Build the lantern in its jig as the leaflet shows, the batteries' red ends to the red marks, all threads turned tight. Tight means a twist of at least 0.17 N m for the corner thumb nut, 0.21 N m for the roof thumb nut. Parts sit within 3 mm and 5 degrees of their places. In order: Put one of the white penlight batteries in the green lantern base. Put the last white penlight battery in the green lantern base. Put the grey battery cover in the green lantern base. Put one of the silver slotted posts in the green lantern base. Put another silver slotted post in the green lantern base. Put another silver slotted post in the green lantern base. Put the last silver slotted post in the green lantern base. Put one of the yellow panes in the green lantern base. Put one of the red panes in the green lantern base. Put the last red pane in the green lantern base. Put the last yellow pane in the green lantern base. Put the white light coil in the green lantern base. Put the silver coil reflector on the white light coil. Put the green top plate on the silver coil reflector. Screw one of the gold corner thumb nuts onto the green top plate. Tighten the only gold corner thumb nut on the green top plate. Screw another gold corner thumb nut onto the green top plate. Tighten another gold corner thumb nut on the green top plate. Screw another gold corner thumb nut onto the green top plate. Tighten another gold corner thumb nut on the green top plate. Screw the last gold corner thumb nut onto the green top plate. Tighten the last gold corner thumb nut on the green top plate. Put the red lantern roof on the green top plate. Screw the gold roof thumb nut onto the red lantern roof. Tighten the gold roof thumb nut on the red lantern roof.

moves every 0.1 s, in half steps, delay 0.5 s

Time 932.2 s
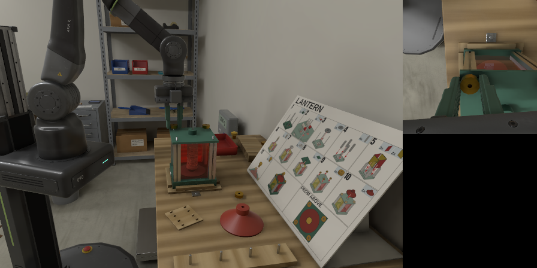C519 R482561446500600500599500517024e417436454

R501504499500610500500
R501504499501610499500
R501504499501610499500
R501504499500610500500
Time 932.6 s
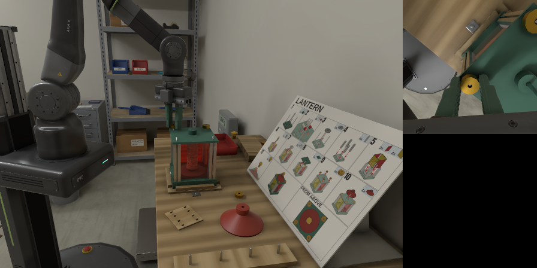C519 R482561446500600500579500439024e417436454

R501504499500610500500
R501504499500610500500
R501504499501610499500
R501504499501610499500
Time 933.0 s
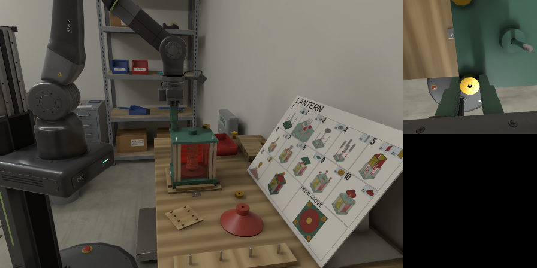C519 R482561446500600500509500400024e417436454

R501504499500610500500
R500504500500610500500
R500504500500610500500
R499504499501610499500
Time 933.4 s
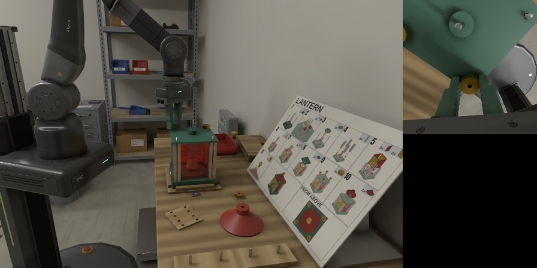C519 R482561446500600500432500426024e417437454

R499504499501610499500
R499504499500610500500
R500504500500610500500
R500504500500602500510
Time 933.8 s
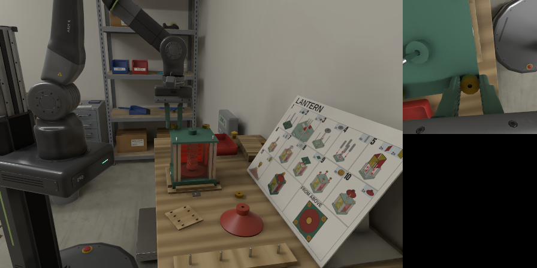C519 R482561446500600500400500500024e417436454

R500504500500564500508
R500504500500524500500
hold
hold
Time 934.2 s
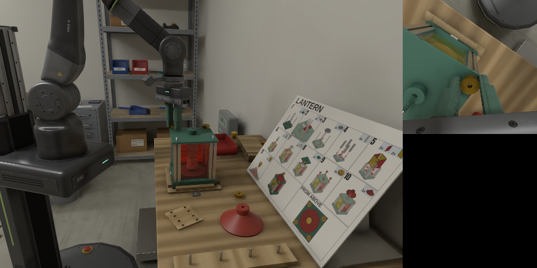C519 R482561446501600500432500574024e417436454

hold
hold
hold
hold
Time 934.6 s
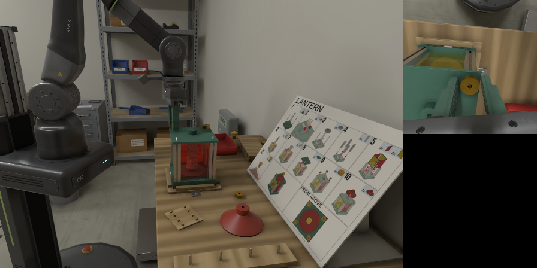C519 R482562446500600500466500594032e418437454

R499496499500454500500
R500494500500406500500
R500496500500392500500
R500498500500392500500
R499500499500390500500
R497500500500390500500
R497500500500392500500
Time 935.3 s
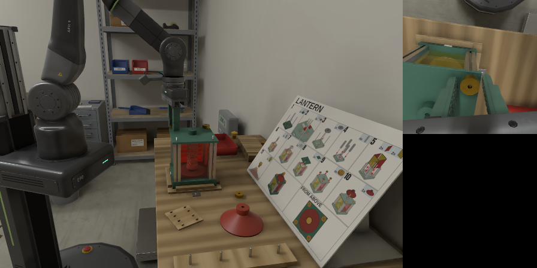C519 R482562446500600500453500588032e417436454

R499500499500392500500
R499500499500390500500
R500498500500390500500
R499498501500392500500
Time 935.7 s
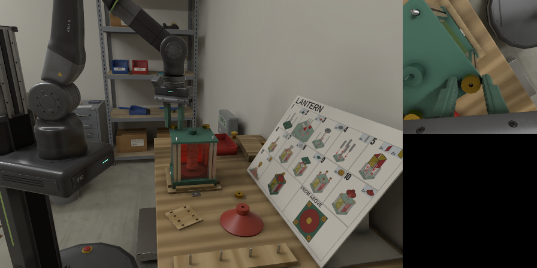C519 R482561446500600500403500524032e417436454

R499500501500392500500
R499500499499390499500
R499500499499390499500
R499498499500392500500
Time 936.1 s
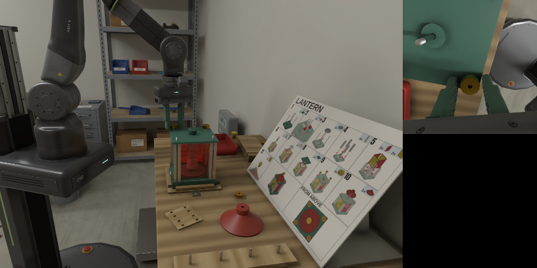C519 R482561446500600500417500445032e417436454

R500498500500392500500
R500500500500390500500
R497500500500390500500
R499500499500392500500
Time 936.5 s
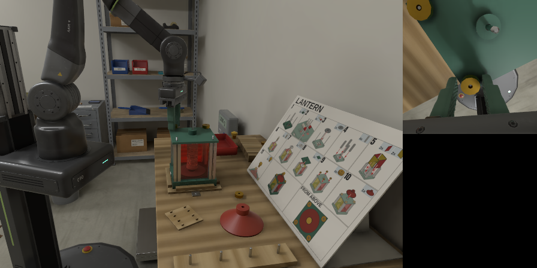C519 R482561446501600500495500400032e417436454

R499500499499392499500
R500500500499392499500
R499498501500390500500
R497498500500390500500
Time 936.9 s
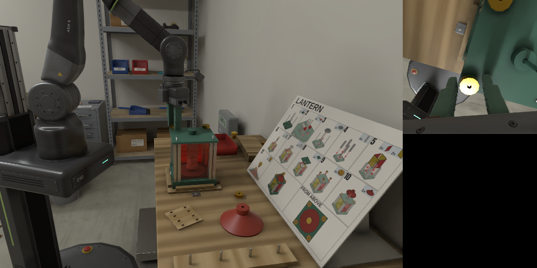C519 R482561446500600500563500422032e417436454

R499500499500392500468
R499500499500392500500
R500498500500398500500
R500498500501434499500
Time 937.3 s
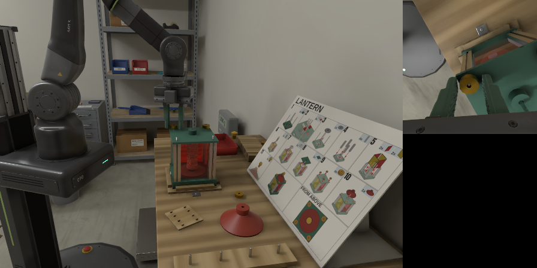C519 R482561446500600500600500504032e417436454

R500498500501480499500
R500498500500538500500
R500498500500586500500
R500498500500606500500
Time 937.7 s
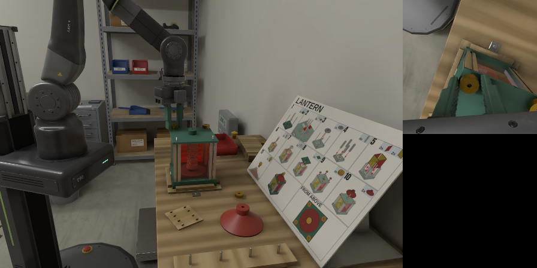C519 R482561446500600500572500569023e417437454

R500498500500610500500
R500498500500610500500
R500498500500610500500
R500498500500610500500
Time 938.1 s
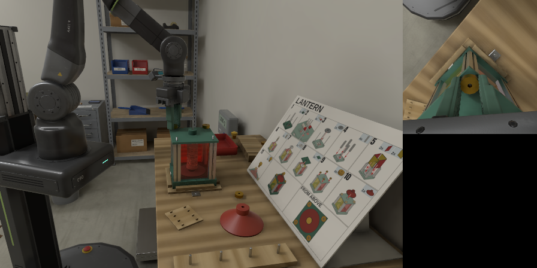C519 R482561446500600500560500580022e417437454

R500498500500610500500
R500498500500610500500
R500498500500610500500
R500498500500610500500
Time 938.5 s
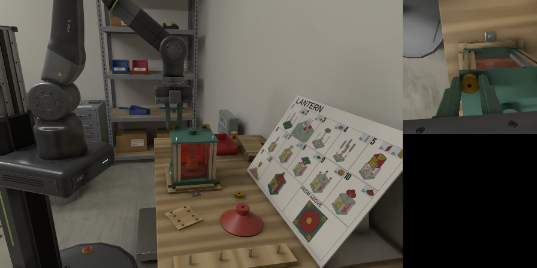C519 R482561446500600500599500511022e417436454

R500498500500610500500
R500498500500610500500
R501498499500608500500
R501498499500608500500
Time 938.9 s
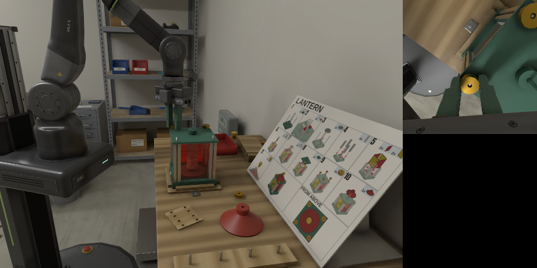C519 R482561446500600500567500426022e417436454

R501498499501610499500
R501498499501610499500
R501498499500610500500
R501498499500610500500
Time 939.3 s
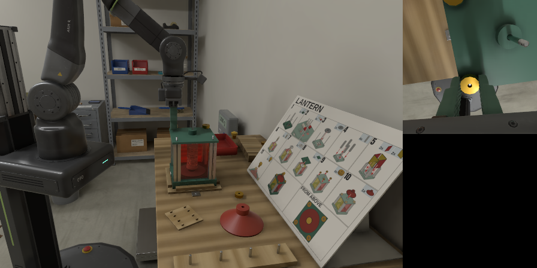C519 R482561446500600500490500400022e417436454

R501498499501610499500
R501498499501610499500
R501498499500610500500
R501498499500610500500
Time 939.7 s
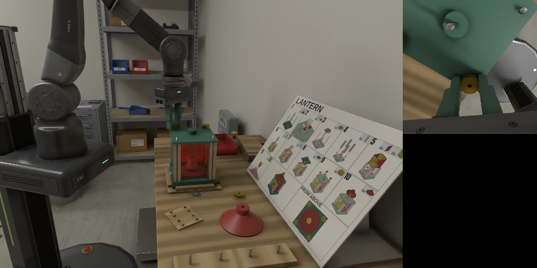C519 R482561446500600500426500432022e417436454

R500498500500610500500
R500498500500610500500
R499498499500602500510
R499498499500564500500
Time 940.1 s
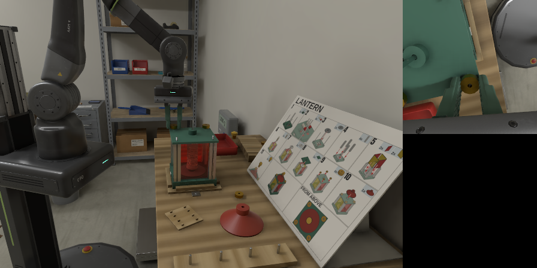C519 R482561446500600500400500509022e417436454

hold
R499500499500504500500
hold
hold
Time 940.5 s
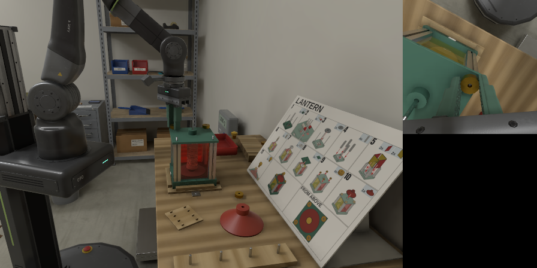C519 R482561446500600500448500586022e417437454

hold
hold
hold
hold
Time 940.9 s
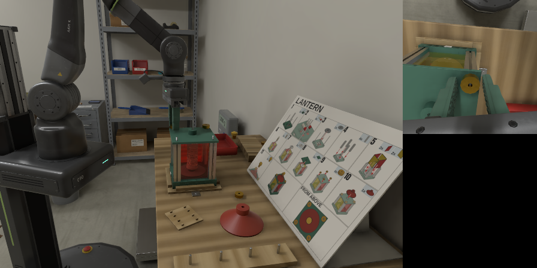C519 R482561446500600500466500594032e417436454

hold
R499498501
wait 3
R499500499500452500500
R497500500500406500500
R497500500500392500500
R500500500501392499500
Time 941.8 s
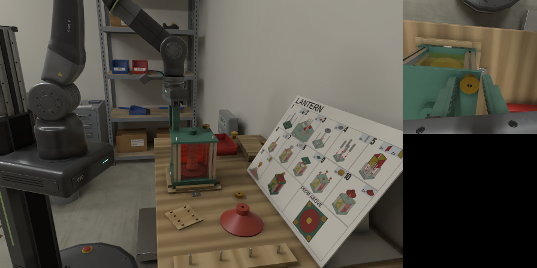C519 R482561446500600500466500594032e417436454

R500500500501392499500
R499498499500390500500
R499498499499390499500
R500500500499392499500
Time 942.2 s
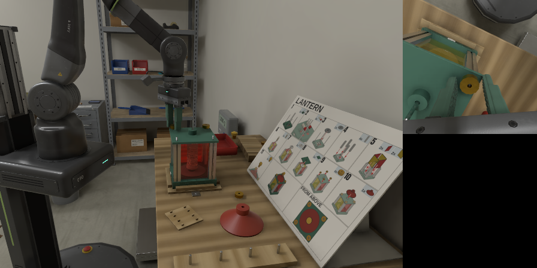C519 R482561446500600500428500569032e417436454

R499500501500392500500
R499498501500390500500
R499498499500390500500
R499500499500392500500
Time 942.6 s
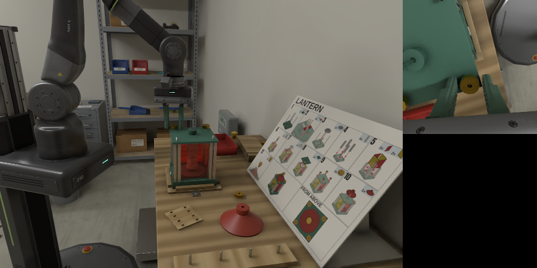C519 R482561446500600500400500493032e417436454

R499500499500392500500
R500500500499390499500
R500498500499390499500
R497498500500392500500
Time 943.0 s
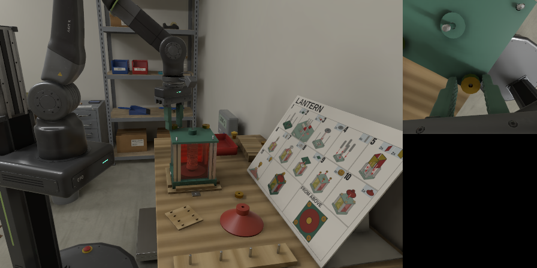C519 R482561446501600500438501422032e417436454

R497500500500392500500
R499500499499392499500
R500500500499390499500
R500498500500390500500
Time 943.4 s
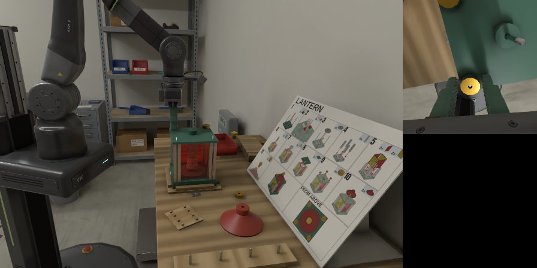C519 R482561446501600500526500403032e417436454

R499498499500392500500
R499500499500392500500
R497500500499390499500
R499500501499390499468
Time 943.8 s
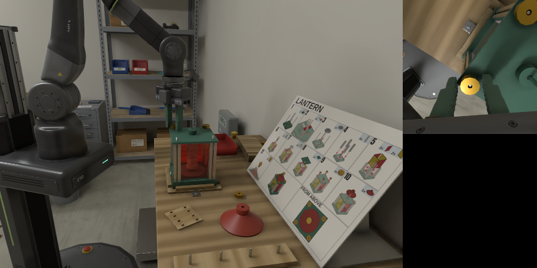C519 R482562446501600500583500445032e417436454

R500498500500392500500
R500498500500398500500
R500498500500434500500
R500498500500480500500
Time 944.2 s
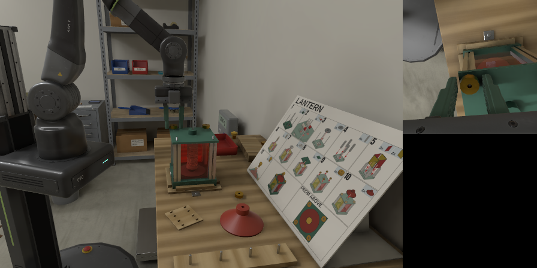C519 R482562446500600500597500524032e417437454

R500498500501538499500
R500498500501588499500
R500500500500608500500
R500500500500608500500
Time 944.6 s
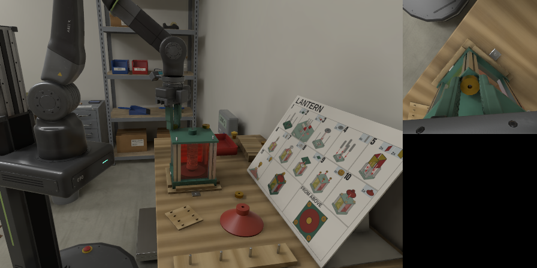C519 R481561446500600500550500587024e417437454

R500500500500608500500
R500500500500610500500
R500500500500610500500
R499500499500610500500
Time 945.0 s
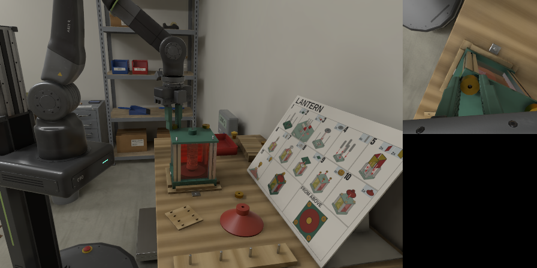C519 R482561446500600500587500550024e417436454

R499500499500610500500
R499500499501610501500
R499500499501610501500
R497500500500610500500
